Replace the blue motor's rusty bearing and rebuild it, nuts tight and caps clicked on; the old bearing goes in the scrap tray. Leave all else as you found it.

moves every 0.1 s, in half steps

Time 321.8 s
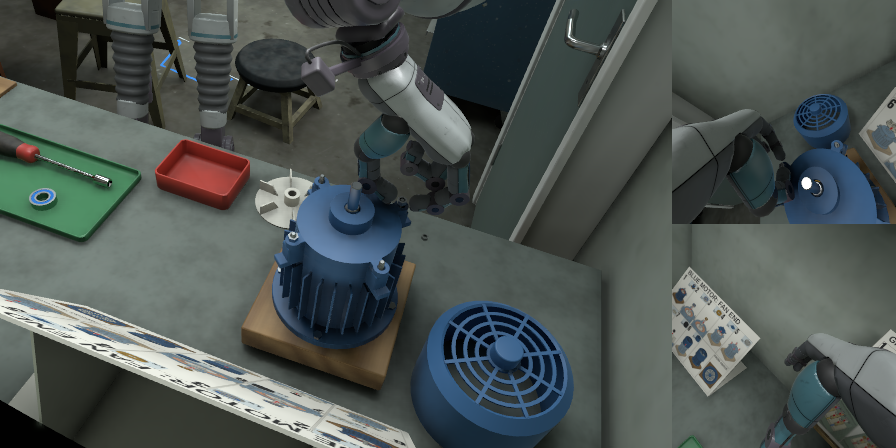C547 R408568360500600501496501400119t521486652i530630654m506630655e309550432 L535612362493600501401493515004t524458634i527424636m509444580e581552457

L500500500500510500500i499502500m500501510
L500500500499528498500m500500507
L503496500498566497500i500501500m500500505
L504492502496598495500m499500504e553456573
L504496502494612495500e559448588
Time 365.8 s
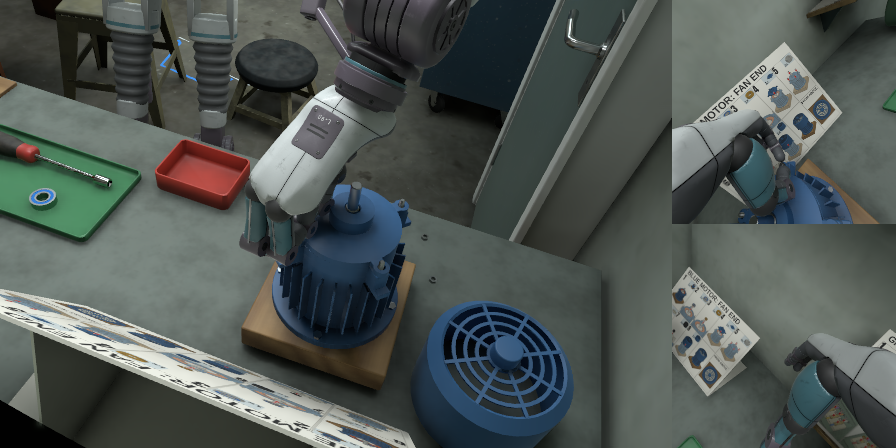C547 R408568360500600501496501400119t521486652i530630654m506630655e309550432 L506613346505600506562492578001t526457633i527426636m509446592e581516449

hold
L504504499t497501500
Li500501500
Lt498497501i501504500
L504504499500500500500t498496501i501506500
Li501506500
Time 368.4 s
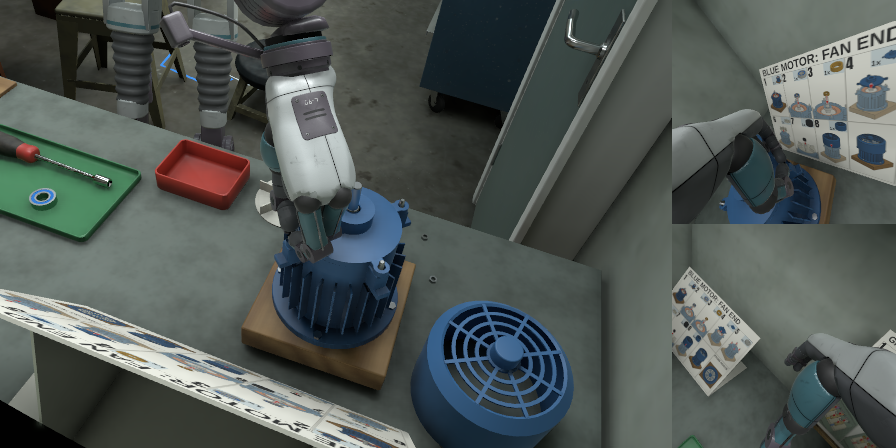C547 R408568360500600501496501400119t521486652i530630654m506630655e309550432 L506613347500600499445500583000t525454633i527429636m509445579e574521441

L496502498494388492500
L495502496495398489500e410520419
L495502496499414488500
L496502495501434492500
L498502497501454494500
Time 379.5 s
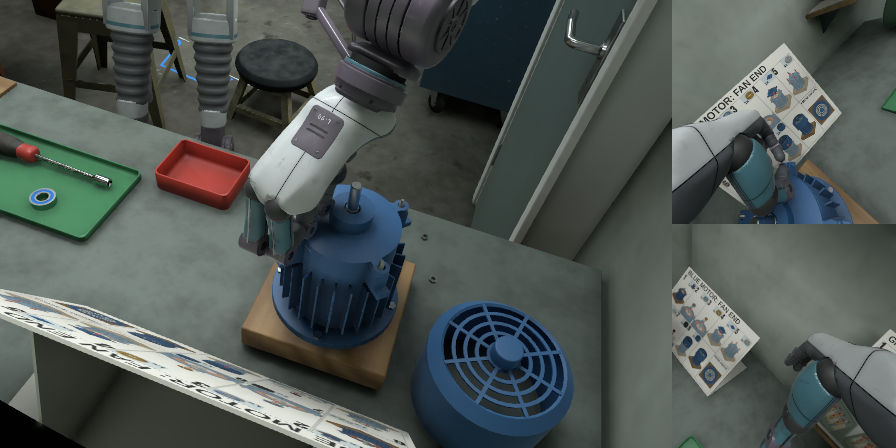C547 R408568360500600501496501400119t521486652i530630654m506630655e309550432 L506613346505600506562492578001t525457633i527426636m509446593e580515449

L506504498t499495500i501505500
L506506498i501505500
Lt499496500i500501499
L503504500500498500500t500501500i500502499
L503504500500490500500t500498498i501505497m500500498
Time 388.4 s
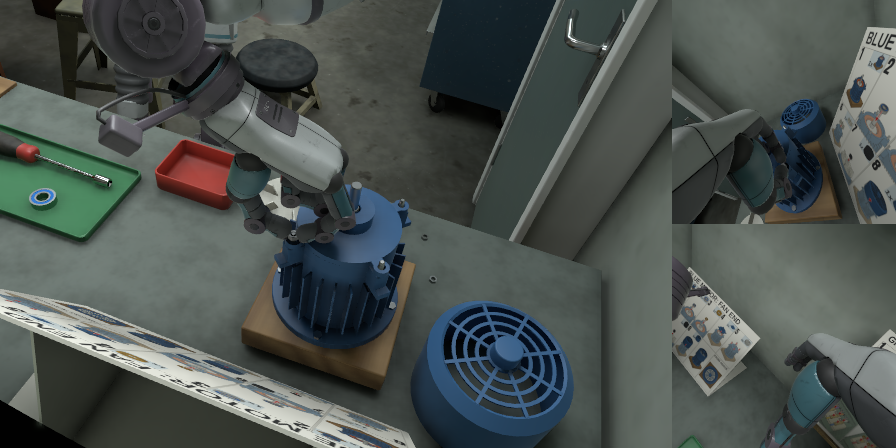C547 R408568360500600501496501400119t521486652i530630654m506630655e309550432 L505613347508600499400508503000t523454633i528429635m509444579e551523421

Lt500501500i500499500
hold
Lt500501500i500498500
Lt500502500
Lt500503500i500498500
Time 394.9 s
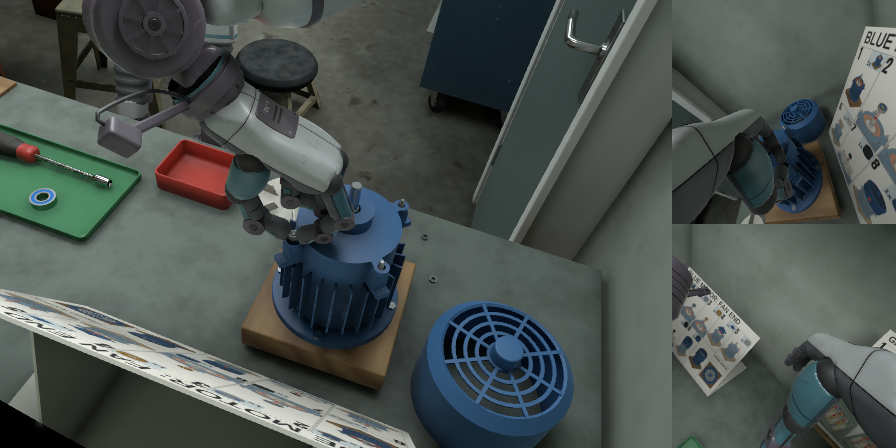C547 R408568360500600501496501400119t521486652i530630654m506630655e309550432 L505613346508600499400508504000t523454633i527429636m509445579e552525422

Lt500502500i500499500
Lt500502500i500498500
Lt500502500i500497500
Lm500500501
Lm500501506
Lt501501500m500502509
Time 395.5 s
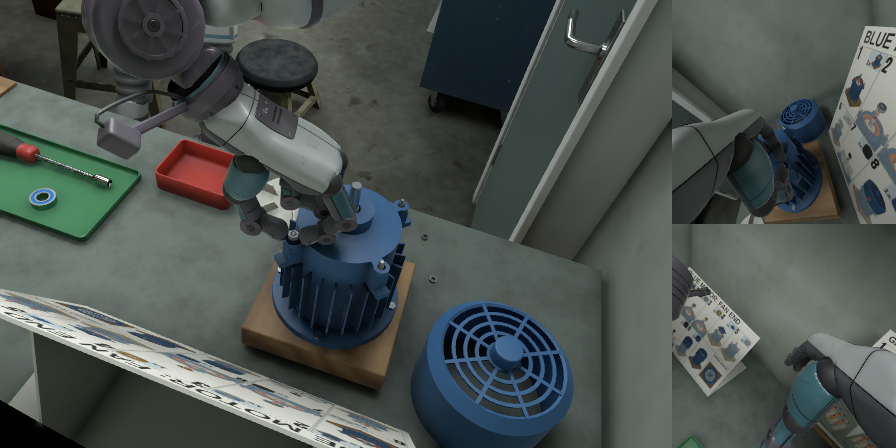C547 R408568360500600501496501400119t521486652i530630654m506630655e309550432 L505613346508600500400508504001t523457633i527426636m509445581e552525421

L502500499500502500500i499500499m500501509
L500500500500508500500m500500507
L501498502501526502500i499500500
L504494502501562504500m500499503e551476537
L506492501502592506500
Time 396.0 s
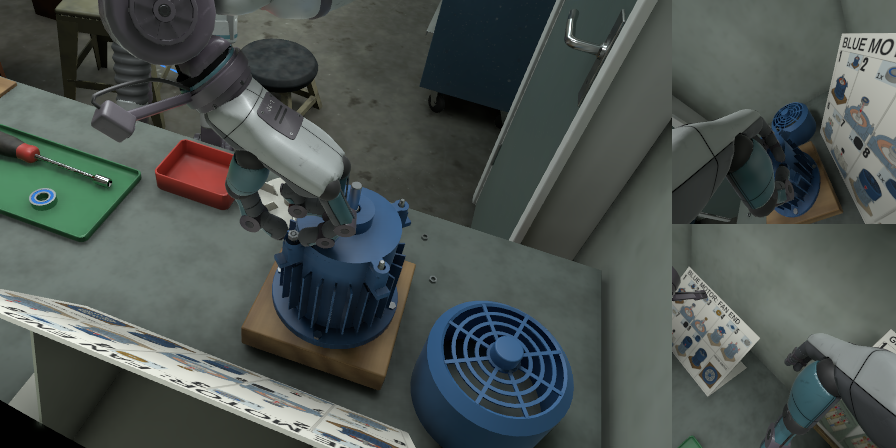C547 R408568360500600501496501400119t521486652i530630654m506630655e309550432 L505613346506600499404506527001t524458633i527426636m509446592e557523425

L507494503503608508500e592472579
L507498503504612509500
L504498499507608510500e582484586
L503500498507602510500
L500498497505588506500e547490558
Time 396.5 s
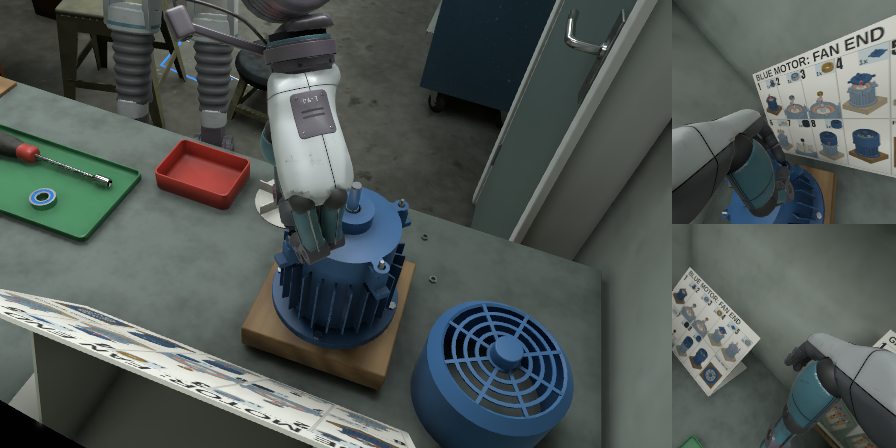C547 R408568360500600501496501400119t521486652i530630654m506630655e309550432 L506612346501600503470498595002t524458633i527426636m509445593e577517445

L502500499504574505500
L500498497505570504500e514476522
L503500498505566504500
L499498496504560505500
L500506500504554502500e499494498
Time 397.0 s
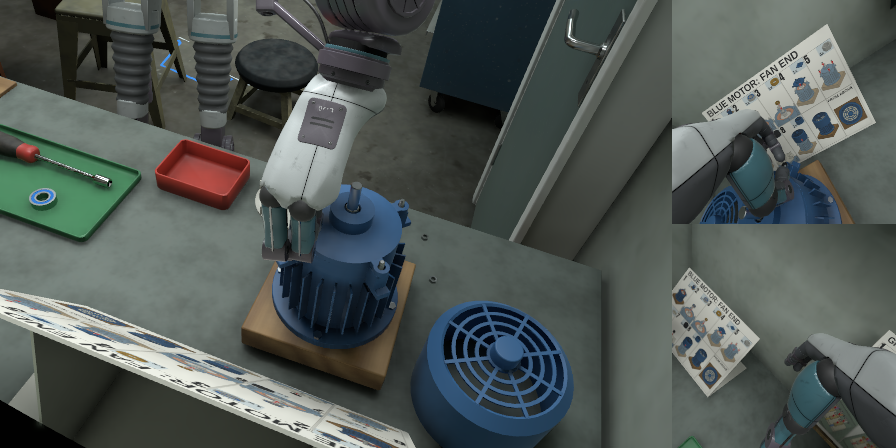C547 R408568360500600501496501400119t521486652i530630654m506630655e309550432 L506612346503600506533493594002t524458633i527426636m509445593e581513450

L500504497501550502500
L499502496501544502500
L499504498503532500500
L502504499
L504502499501504502500t498501501
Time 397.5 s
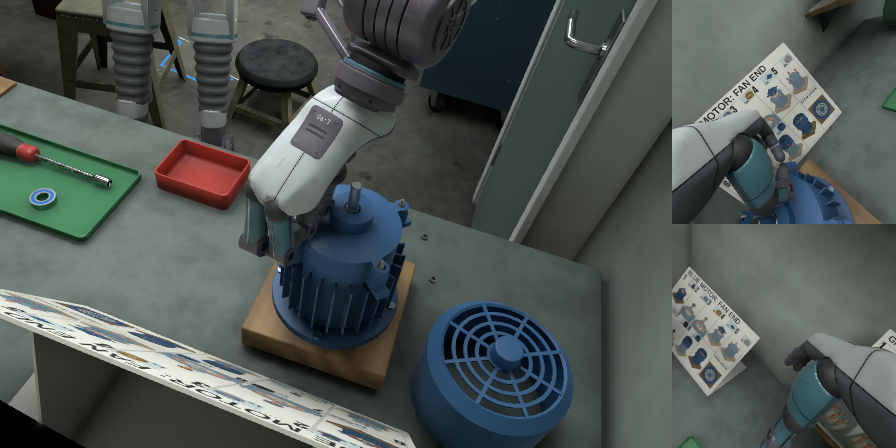C547 R408568360500600501496501400119t521486652i530630654m506630655e309550432 L506613346506600506562492578001t526457633i527426636m509445593e580514448

L504502499t497501501
hold
Lt498498501i501504500
Lt498496500i501505500
Lt499496500i501505500
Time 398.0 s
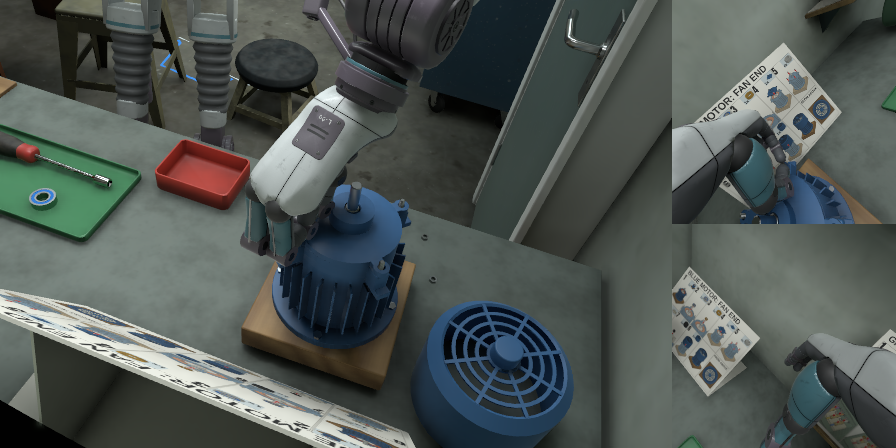C547 R408568360500600501496501400119t521486652i530630654m506630655e309550432 L506613346506600506562492578000t525454633i527428636m509445593e580514449

Lt499496500i500500499
Lt500501500i500501499
Lt500499499i501504498m500500499
Lt500496497i501508497m500501496
Lt500494496i501510495
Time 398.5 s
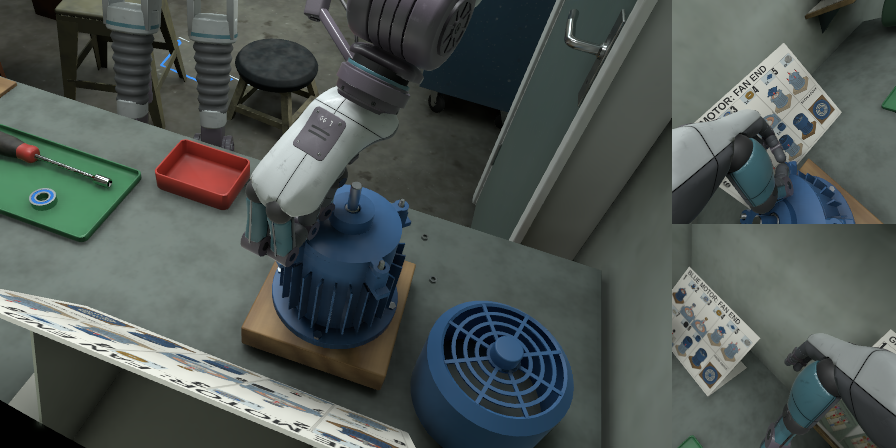C547 R408568360500600501496501400119t521486652i530630654m506630655e309550432 L506613346505600506562492578000t525453633i527429636m509446590e580514449

Lt500493496m500500496
Li502509496m500500496
L504502502501496502500m500500496
L503502500501490502500m500500496e500492500
L504502502498478501500
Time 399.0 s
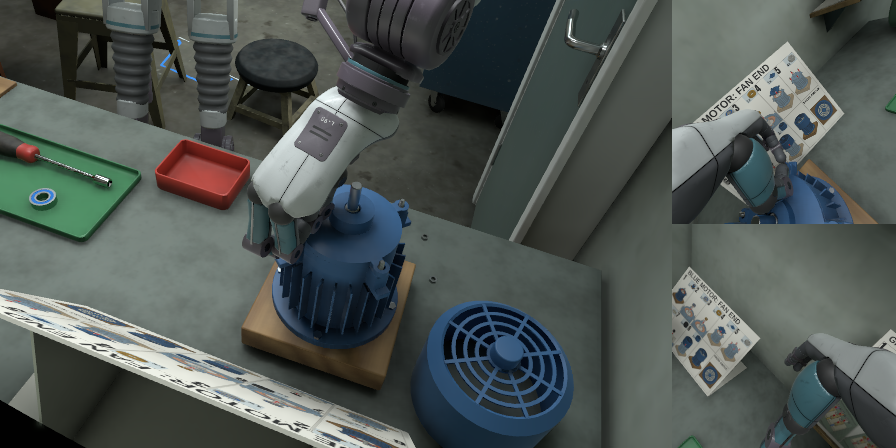C547 R408568360500600501496501400119t521486652i530630654m506630655e309550432 L506613346504600506558492581000t525454633i528429636m509446584e580514449

L502502503497462500500m500500496e506498508
L504504502497452500500
L504504502498446501500m500500496
L502504503497442500500
L502502503494438499500m500499498e494508492
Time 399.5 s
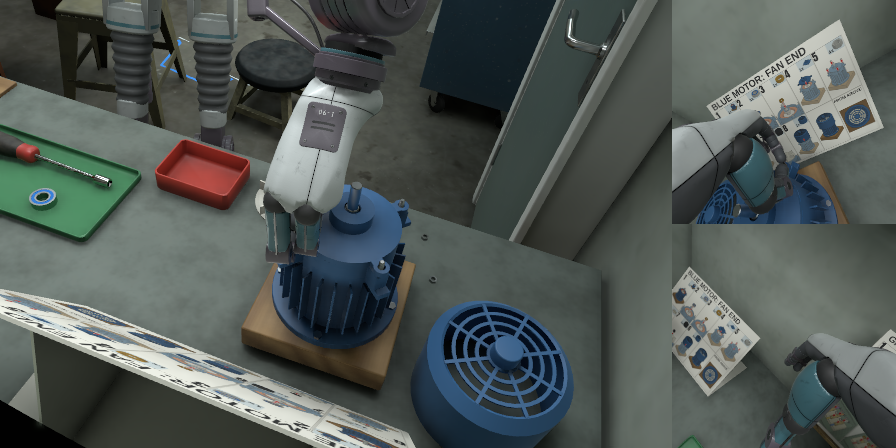C547 R408568360500600501496501400119t521486652i530630654m506630655e309550432 L506613346501600505515495599000t524453633i528429636m509446579e581514450

L501502502494436499500
L501502502494432499500
L501502502493420497500e469510461
L498502501492408496500
L497502500493396493500e432510423
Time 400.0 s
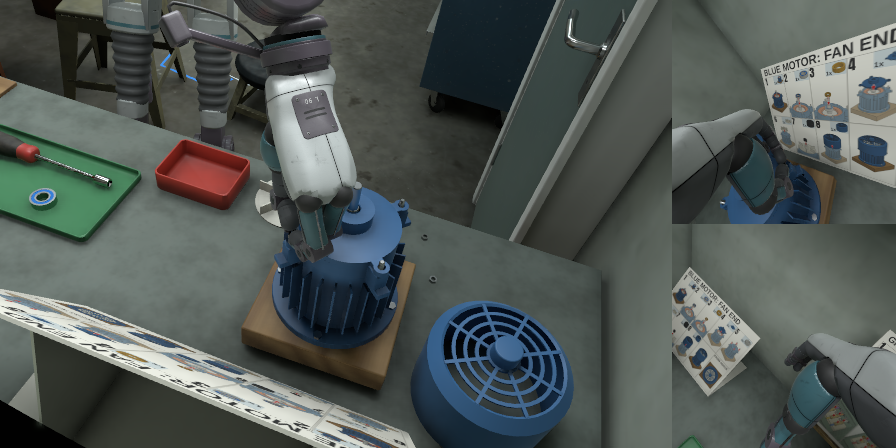C547 R408568360500600501496501400119t521486652i530630654m506630655e309550432 L506613347499600499444500583000t525454633i528430636m509445579e575517442

L494502499494388492500
L493502497497392490500e408518413
L495502496499406488500
L495502496500426490500
L496502495501448494500e448516461
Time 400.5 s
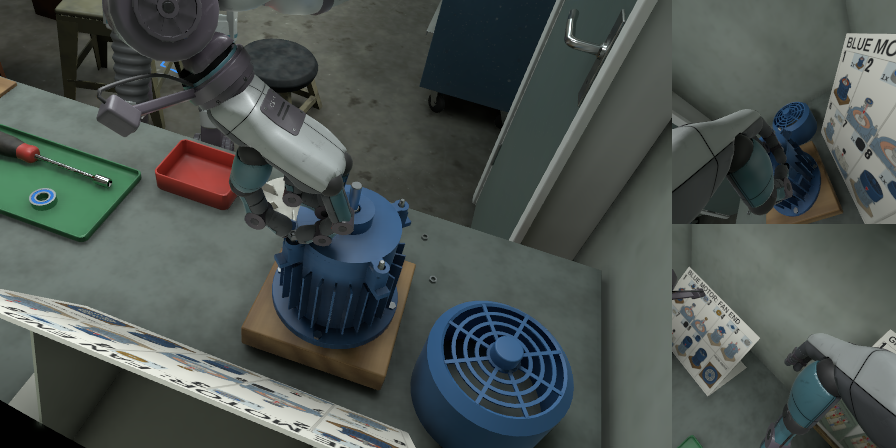C547 R408568360500600501496501400119t521486652i530630654m506630655e309550432 L505613347506600498401507512000t523454633i528430636m509445579e556523424

L498502497502468496500
hold
L499502496
hold
Lt503492497m500499500
Lt501496498i500504498
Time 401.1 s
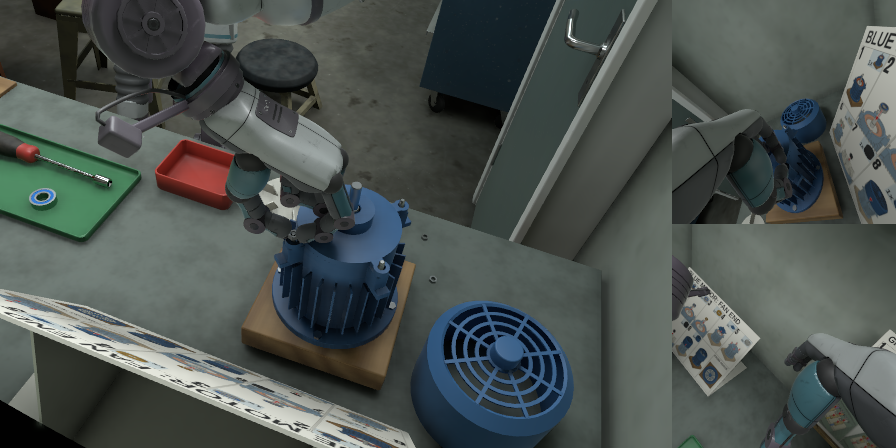C547 R408568360500600501496501400119t521486652i530630654m506630655e309550432 L505613347508600500400508503000t523454633i528430636m509445579e551523421

Lt500501500i500499500m500501500
Lm500501500
Lt500501500
Lt500502500i500498500
Lt500502500i500498500
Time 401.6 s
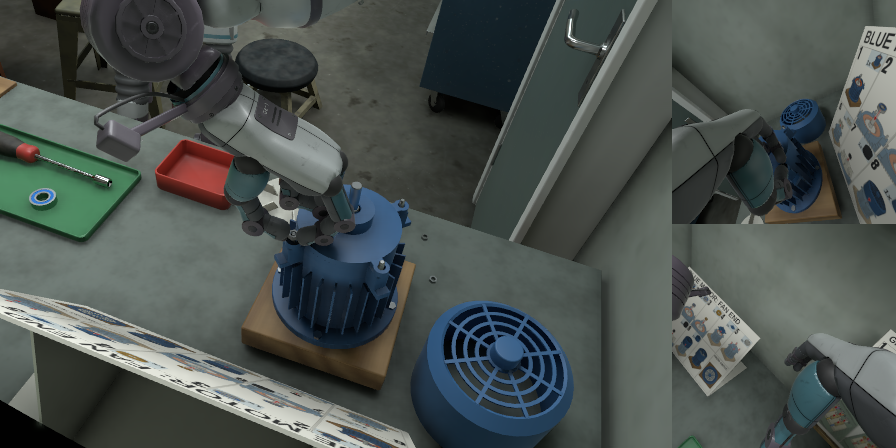C547 R408568360500600501496501400119t521486652i530630654m506630655e309550432 L505613346508600500400508503000t523455633i528429636m509445579e551523421

Lt500503500i499497500m500500502
Lt501501500m500501507
Lt501501500m500502509
Li500499499m500501509
L500500500500504500500i500500499m500499507
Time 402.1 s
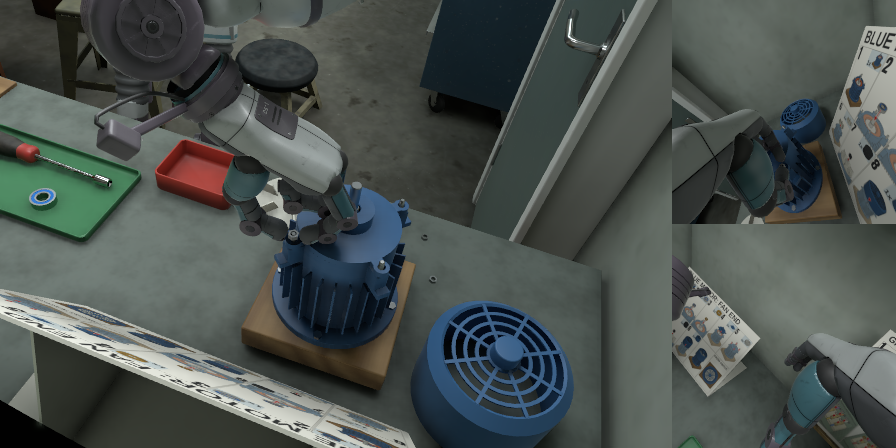C547 R408568360500600501496501400119t521486652i530630654m506630655e309550432 L505613346508600500400508503001t524458633i527426636m509447588e551523421

L500500500500510500500
L503496500500536503500m500499503
L506492501502572506500e563472546
L507492503503600508500e585466570
L507496503504612509500e595474584
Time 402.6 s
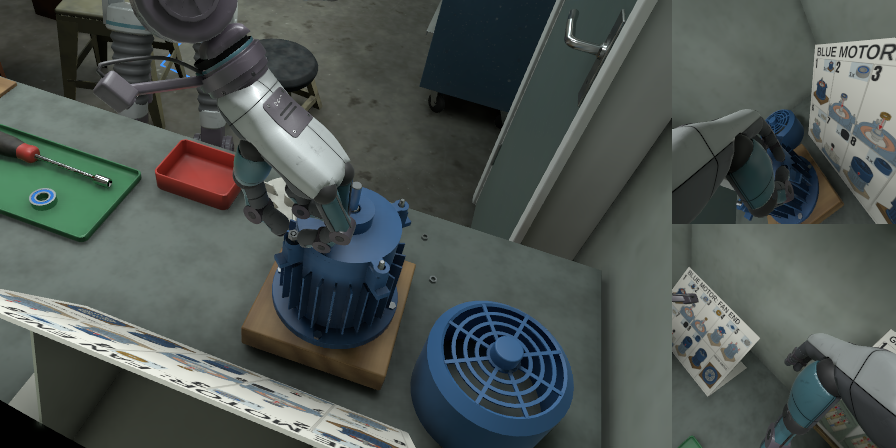C547 R408568360500600501496501400119t521486652i530630654m506630655e309550432 L506612346505600499413505550002t524458633i527426635m509446593e562519429

L507498503504612509500
L504502502506606508500e578490584
L503498498506598508500
L501496494505584506500
L502504499506572505500e526484533
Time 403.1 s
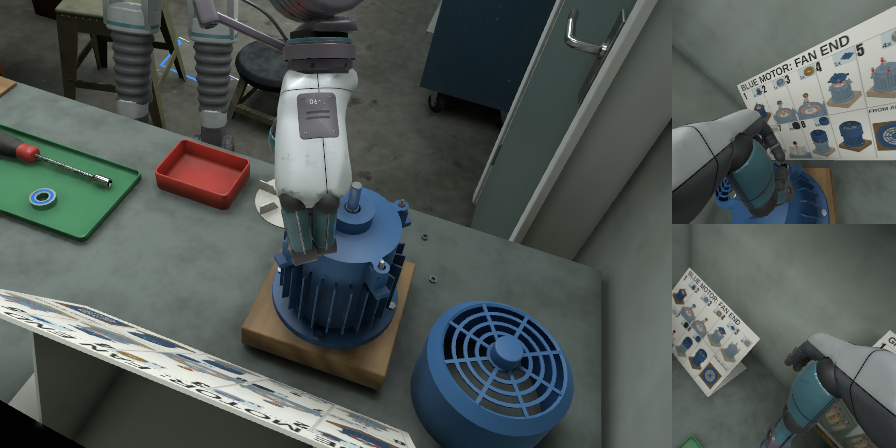C547 R408568360500600501496501400119t521486652i530630654m506630655e309550432 L506612346502600504489496599002t524458633i527426635m509446593e579516447

L502500499505568504500e512472516
L500498497504564505500
L500500497502558503500
L502502499504554502500
L500504497503548500500e495502494
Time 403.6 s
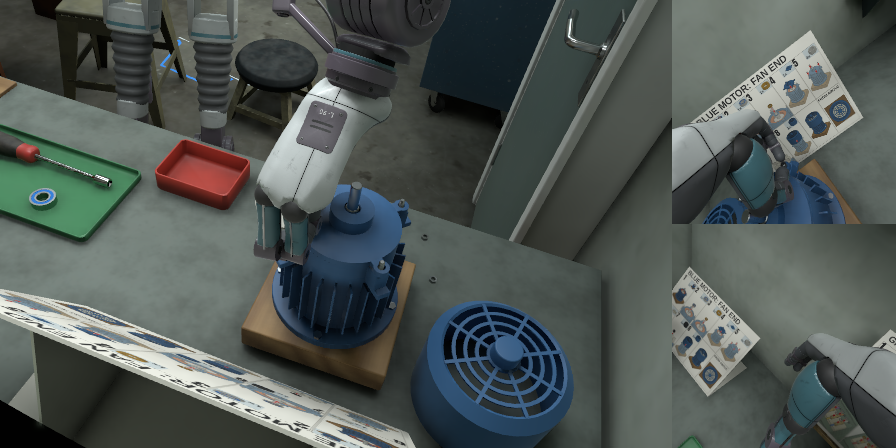C547 R408568360500600501496501400119t521486652i530630654m506630655e309551432 L506612346504600506545492589002t524458633i527426635m509446593e581512449

L499504496501542502500
L499504498501528502500
hold
hold
Lt498500501
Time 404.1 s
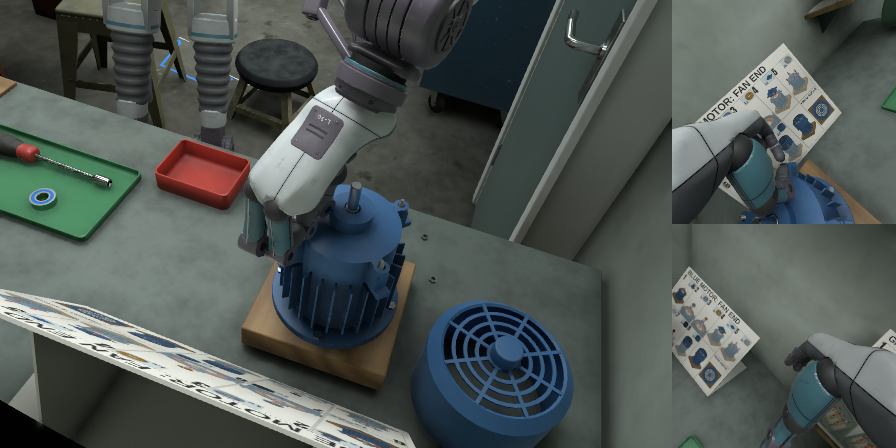C547 R408568360500600501496501400119t521486652i530630654m506630655e309551432 L506613346505600506562492578001t525457633i527426635m509446593e580513448

Lt499497501i501504500
Lt499496500i501505500
L504504499t499496500
Lt499496500i499500500
Lt499501500i500501500
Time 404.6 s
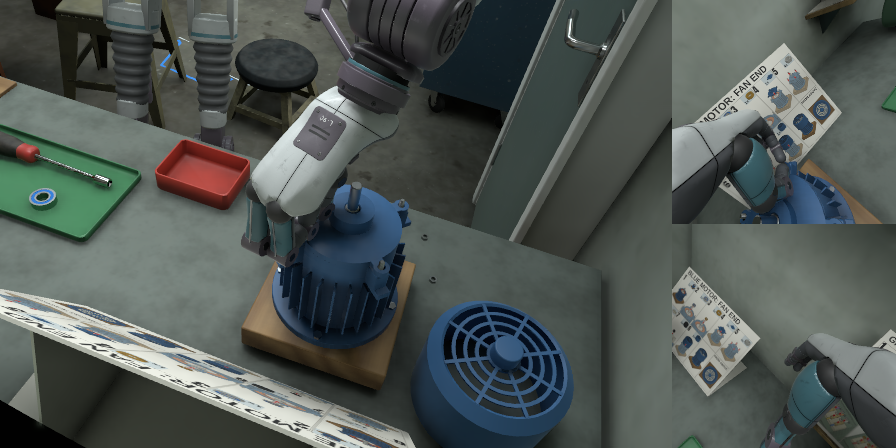C547 R408568360500600501496501400119t521486652i530630654m506630655e309551432 L506613346505600506562492578000t525453633i527428636m509446593e580513448

Lt500498498i501504498m500500498
Lt500496497i501508496m500501496
Lt500494496i501509495
Lt500493497m500500496
Li502509496m500500496
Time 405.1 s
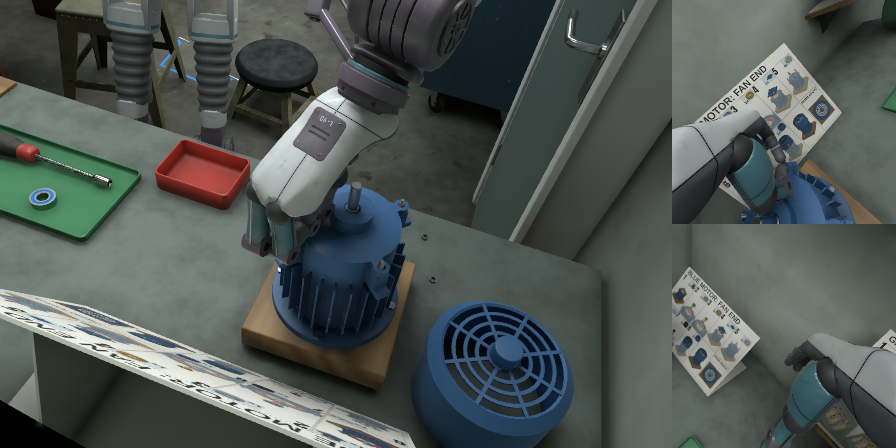C547 R408568360500600501496501400119t521486652i530630654m506630655e309551432 L506613346505600506562492578000t525453633i527429636m509446588e580513448

L504502502500494500500m500500496
L503502500500488500500m500500496e498490501
L502502503498474501500
L502502503498458501500t500493496m500500496e506496508
L504504502498450501500
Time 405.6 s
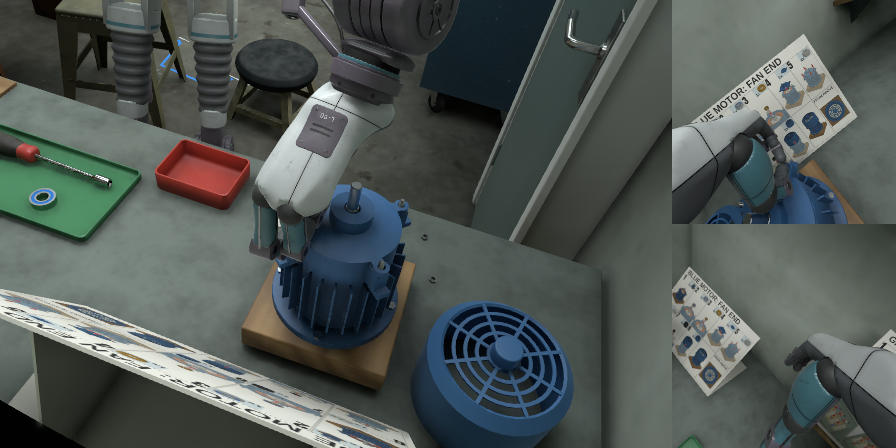C547 R408568360500600501496501400119t521486652i530630654m506630655e309550432 L506613346503600506542493590000t524453633i528429636m509446582e580511449

L504504502498448501500m500499497
L502502503497444500500
L502502503494438499500
L501502502494434499500m500499499e489508485
L501502502493428497500
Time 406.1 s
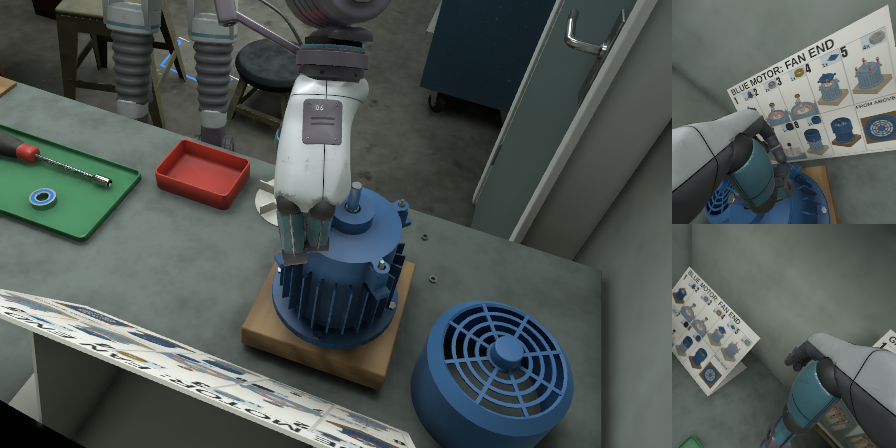C547 R408568360500600501496501400119t521486652i530630654m506630655e309550432 L506613346499600504488496599000t525454633i528429636m509445579e580514448

L500502503492416496500e466508456
L498502501492406496500
L497502500493396493500e428510421
L496502498495388489500
L495502496497396490500e408518416
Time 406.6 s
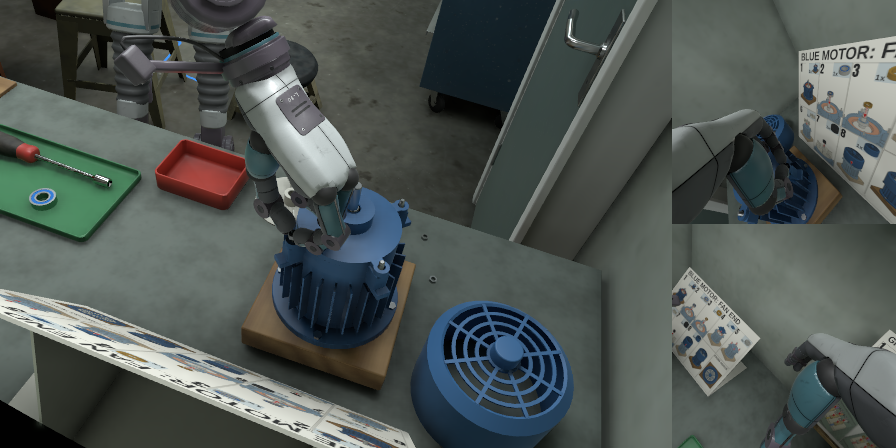C547 R408568360500600501496501400119t521486652i530630654m506630655e309550432 L506613347503600497413504549000t524455633i528430636m509444579e565517432

L495502496499410491500
L495502496500430493500
L496502495503452493500e450514465
L498502497502474496500
Lt503491496
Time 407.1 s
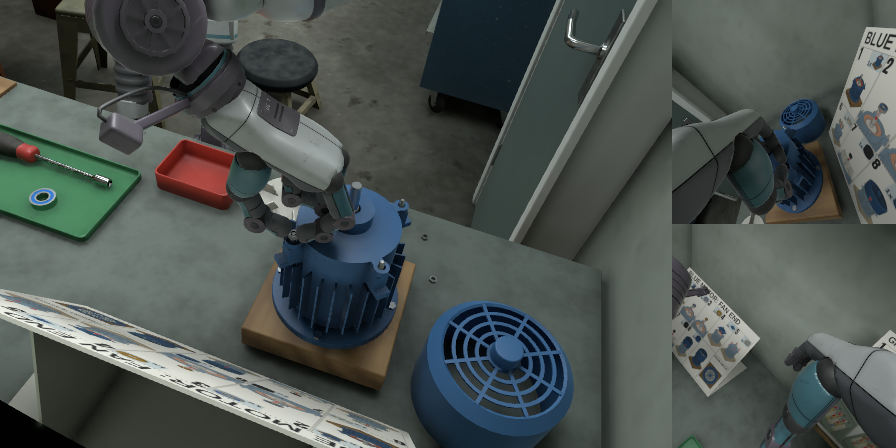C547 R408568360500600500496500400119t521486652i530630654m506630655e309550432 L505613347507600499400507503000t523454633i528430636m509444579e552522421

L499502496502498499500
hold
hold
Lt503493497i501506496
L500502497t501497499i500503499
L500500497500508500500t500501500i500499500
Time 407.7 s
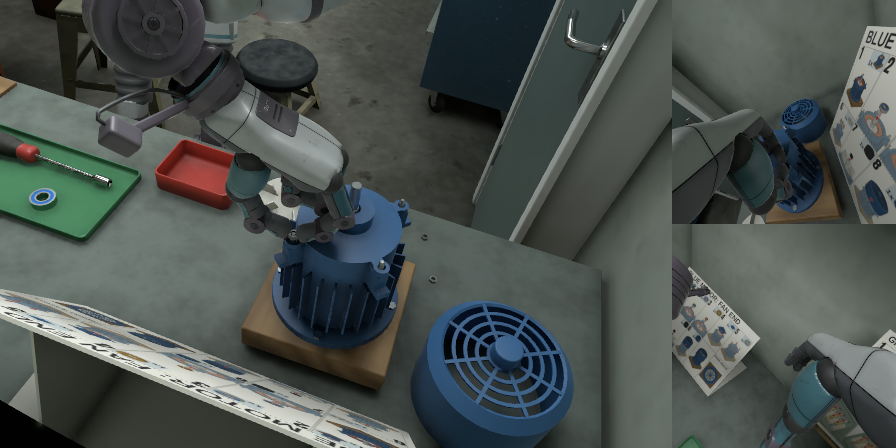C547 R408568360500600501496501400119t521486652i530630654m506630655e309550432 L505613347508600500400508504000t523454633i527430636m509444579e551522421

L502500496501522502500
L503496498501558504500t500501500e546478533
L506494501500594507500t500502500i500497500m500500501
L507494503504610509500t500503500i499496500e594472580
L508500504504610509500e589478586
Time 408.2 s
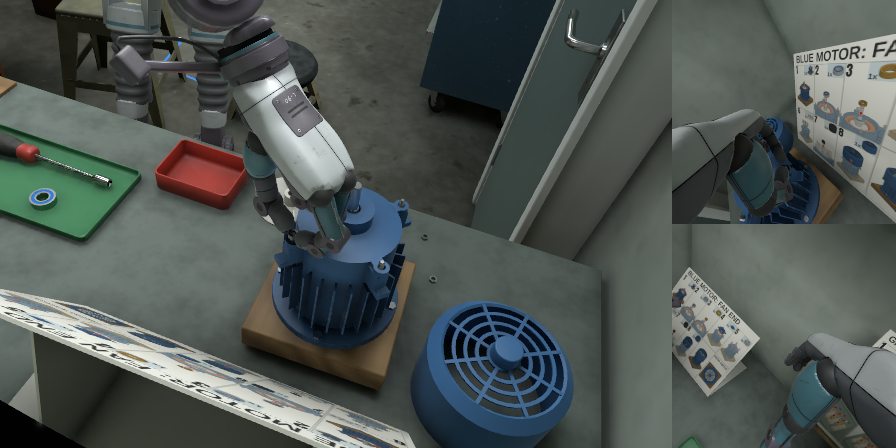C547 R408568360500600501496501400119t521486652i530630654m506630655e309550432 L506612346503600500427503569002t523458633i527426636m509444580e565517432

L504506502504594509500m500501502e576490578
L502506499503572508500t501500500m500501506
L499508498501542504500m500502509
Lm500501509
L499498498500502503500m500500506
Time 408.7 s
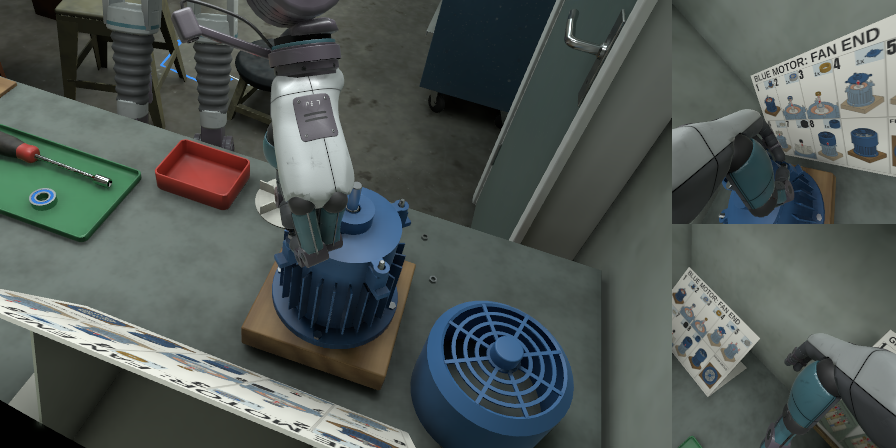C547 R408568360500600501496501400119t521486652i530630654m506630655e309550432 L506613346500600501464500593002t524458633i527425636m509446590e576516444

Lm500499504
hold
hold
L500500500
hold
hold
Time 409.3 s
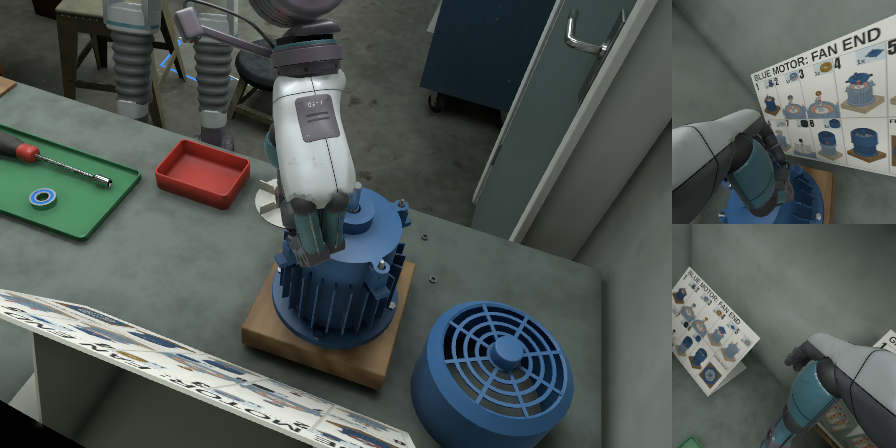C547 R408568360500600501496501400119t521486652i530630654m506630655e309550432 L506613346500600501464499593002t524458633i527425636m509445593e577516444

L496498501t500497500i500504499
L493498500t500495500i500506499
L494498502i501506500
Lt500496500i500505500
Lt500497500i500500499
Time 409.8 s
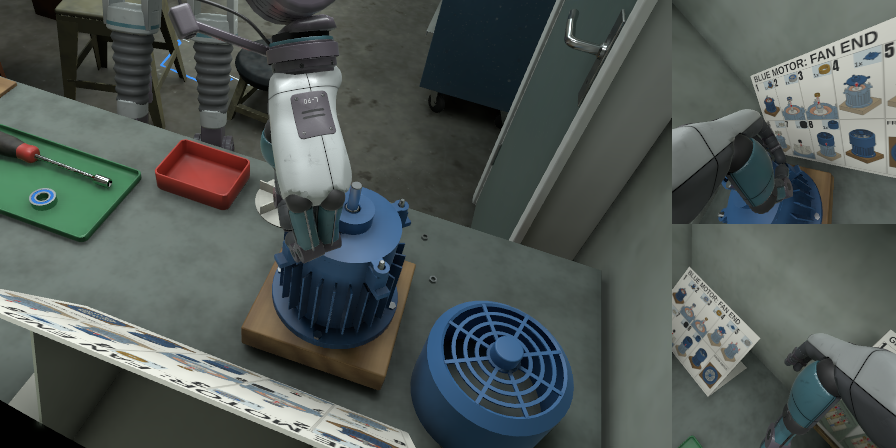C547 R408568360500600501496501400119t521486652i530630654m506630655e309550432 L505612346500600501464499593000t524454634i527429637m509445593e576516444

L498502501500498500500t501499499i501503498
L498502501500494500500t501496497i501506496m500500496
L500502500499484498500t501494496i502509495e489496488
L498500501498456497500m500500496
L500500503495428496500i502509496m500500496e451504446
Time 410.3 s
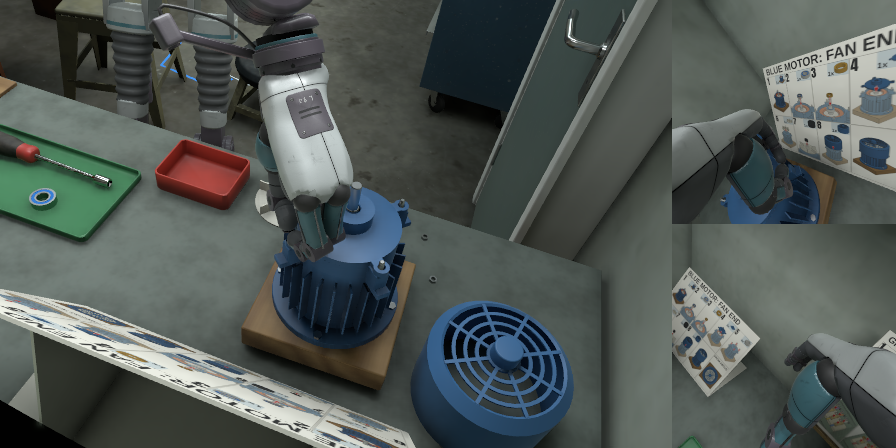C547 R408568360500600501496501400119t521486652i530630654m506630655e309550432 L506613347500600499443501582000t524454633i527429636m509445588e573516440

L498500501495414494500m500500496
L497500500497414492500m500500496e429514433
L497500500497426492500m500500496
L498500501498444494500
L500500500501464494500m500500496
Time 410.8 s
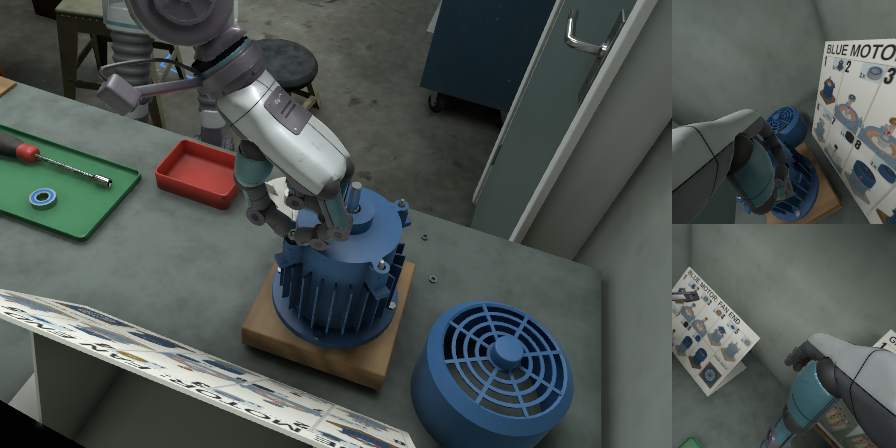C547 R408568360500600501496501400119t521486652i530630654m506630655e309550432 L505613347505600497405506530000t524454633i528430636m509445582e559520427

L500500500502478496500e474500482
L499498498500484497500
L500498500500486497500m500499498
L500500500502488499500
L499498498500490500500
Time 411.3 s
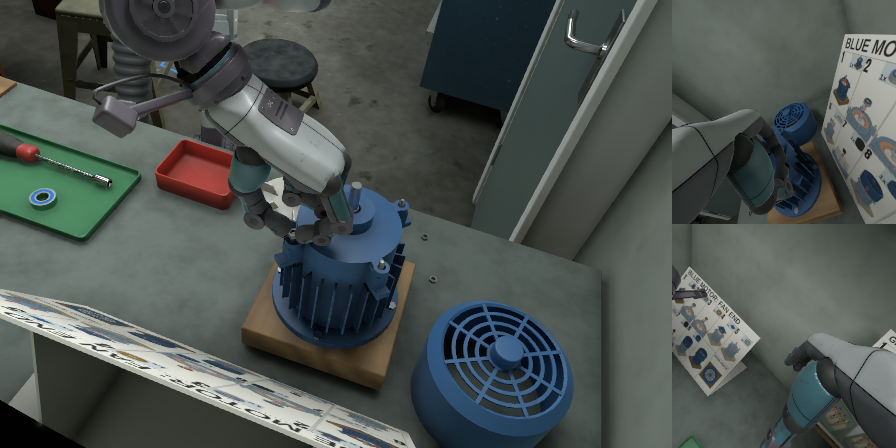C547 R408568360500600501496501400119t521486652i530630654m506630655e309550432 L505612347507600499402507516000t524454633i528430636m509444578e554520423

hold
L500500500500498500500
L500500500500498500500
hold
L500502500502498499500
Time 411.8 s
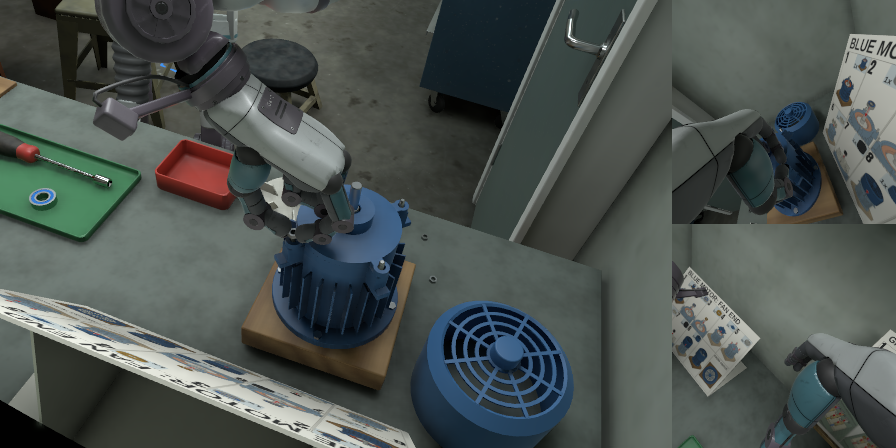C547 R408568360500600501496501400119t521486652i530630654m506630655e309550432 L505612346507600499401507514000t524454633i528430636m509444578e554521423

L500502500500496500500
L500500500
L500498500500498500500
L500498500502496499500
L500498500
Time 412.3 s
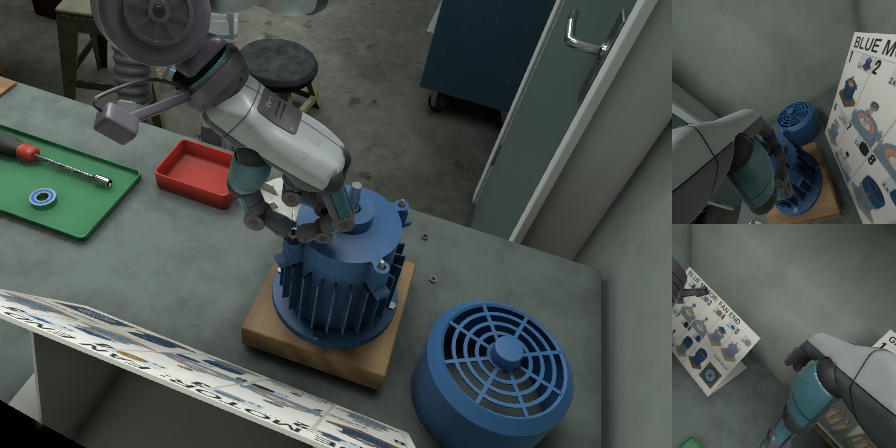C547 R408568360500600501496501400119t521486652i530630654m506630655e309550432 L505612347507600499401507511000t524454633i528430636m509444578e553521422

L500498500500496500500
L502496499500494500500
L500494500500494500500
L500490500500492500500
L500488500500492500500t503492496
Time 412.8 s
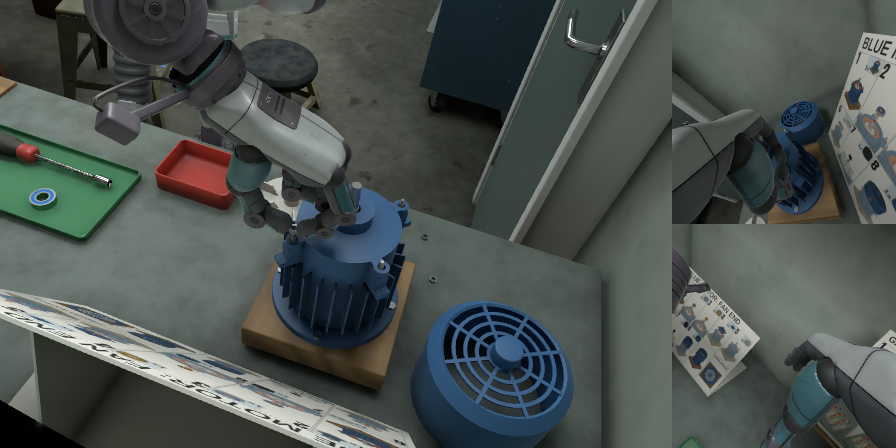C547 R408568360500600501496501400119t521486652i530630654m506630655e309550432 L505610346507600500400507505000t524454633i528430636m509444578e552521422

L500490500
L500494500500498500500
hold
hold
hold
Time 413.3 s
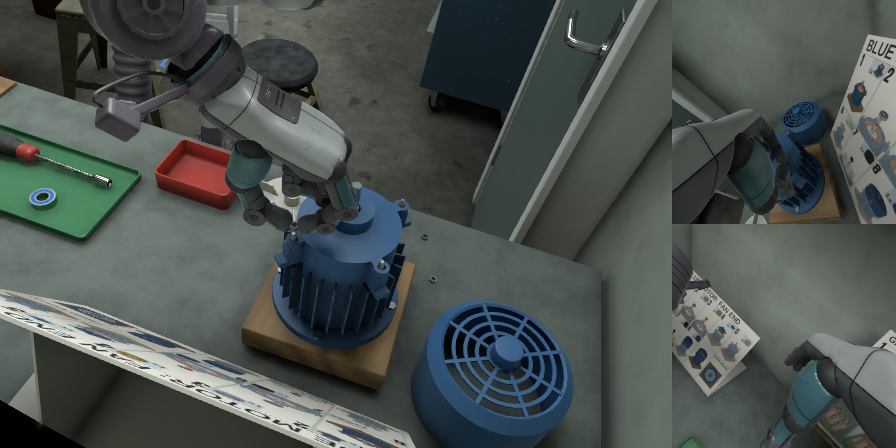C547 R408568360500600501496501400119t521486652i530630654m506630655e309550432 L506609346507600500400507503000t525454633i528430636m509444578e552521422

L498482504500506500500
L491462511500514500500e513472508
L475456530500526500500e521464515
L457466553500538500500e527472520
L443482571501550502500e531480527
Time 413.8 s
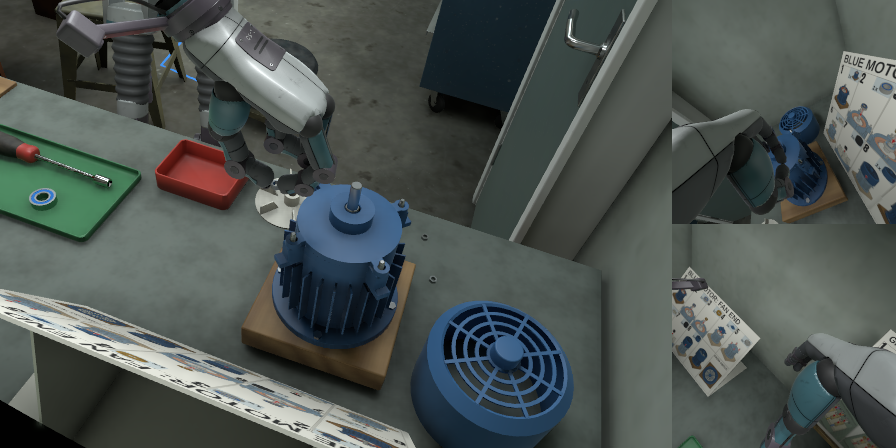C547 R408568360500600501496501400119t521486652i530630654m506630655e309550432 L499600355507600498404507527000t525454633i528430636m509444578e556515425

L437502580501560502500e533488528
L438516579501566502500e535494529
L440526578502570503500e535500529
L444528573502572503500e538502532
L446524566502572503500e536502533
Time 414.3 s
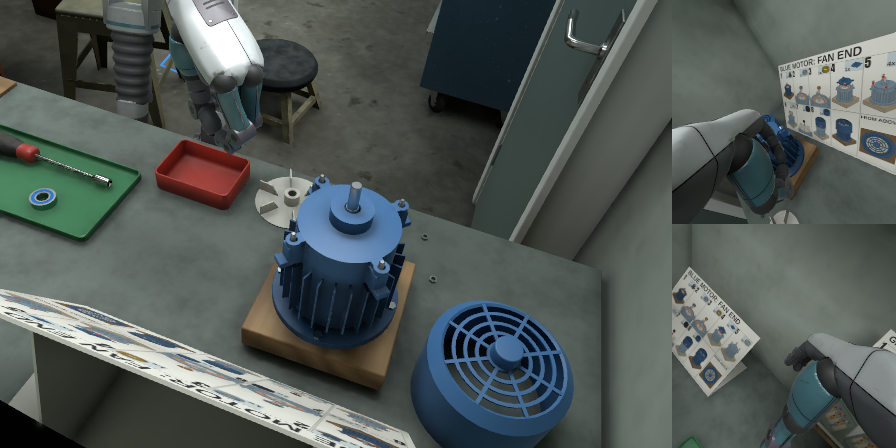C547 R408568360500600501496501400119t521486652i530630654m506630655e309551432 L482605375504600495439507579000t525454633i528430636m509444578e565513432

L448528565502572503500e535506534
L450532563502572503500e536510536
L453532561502572503500e537510538
L453536558505572504500e532510534
L453538558505572504500
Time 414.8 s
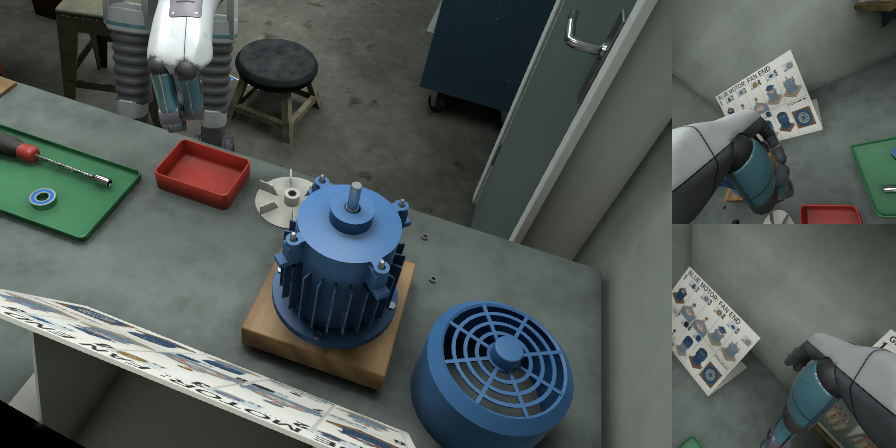C547 R408568360500600501496501400119t521486652i530630654m506630655e309550432 L468614393501600496502503600000t525454633i528430636m509444578e573515440

L453536558502572503500e533532535
L453540558502572503500e527532530
L455544557504572502500e518532522
L454544556502572503500e508526511
L452552559504572502500e498528497
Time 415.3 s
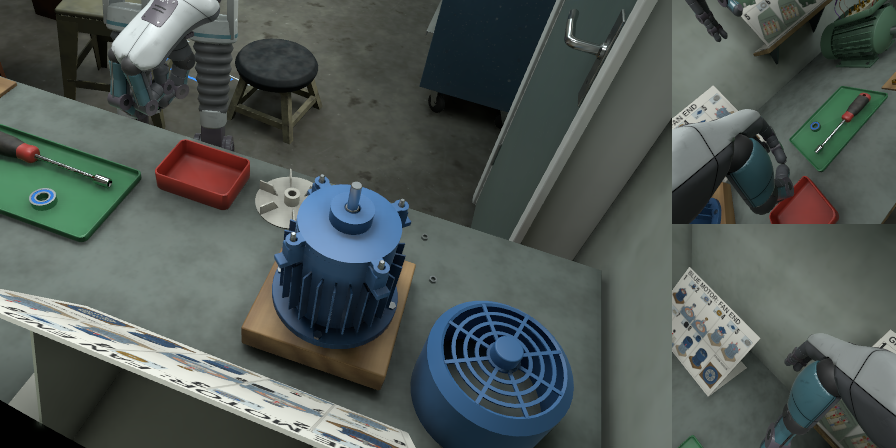C547 R408568360500600501496501400119t521486652i530630654m506630655e309550432 L456625409500600498564502577000t525454633i528430636m509444578e577522444

L449554559504572502500e486524483
L449558559504572502500e472522468
L450568561503570500500e454516450
L452574557503564500500e438516438
L458576545503554500500e429510435
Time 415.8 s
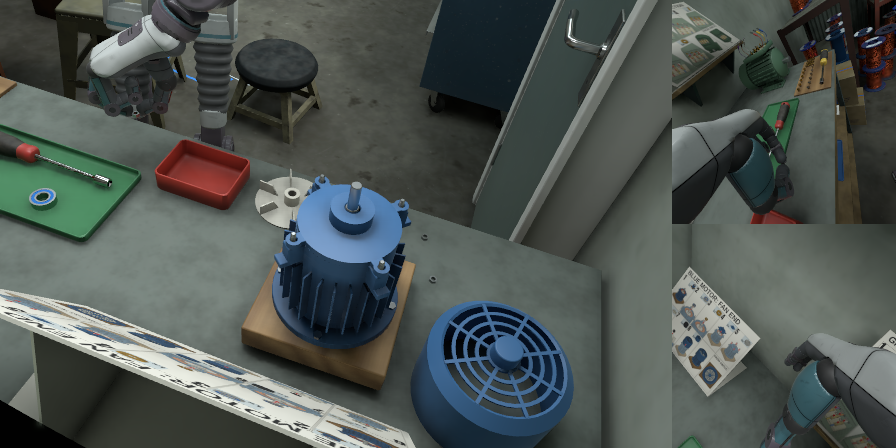C547 R408568360500600500496500400119t521486652i530630654m506630655e309550432 L442642425500600499597500523000t525454633i528430636m509444578e567527434

L467582536503544500500e423510435
L481572521501530502500
L493558507500514500500
L500540500500504500500
L503526500
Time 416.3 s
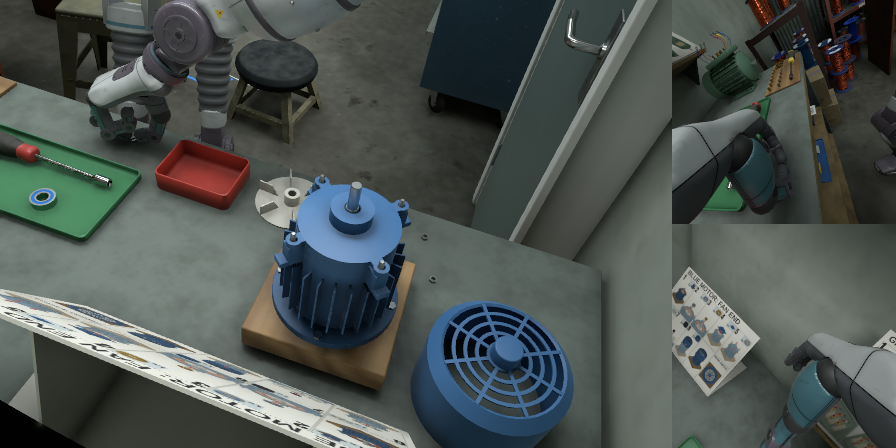C547 R408568360500600501496501400119t521486652i530630654m506630655e309550432 L439658429500600500600500505000t525454633i528430636m509444578e554533424

L500512500
L500506500
hold
hold
hold
hold
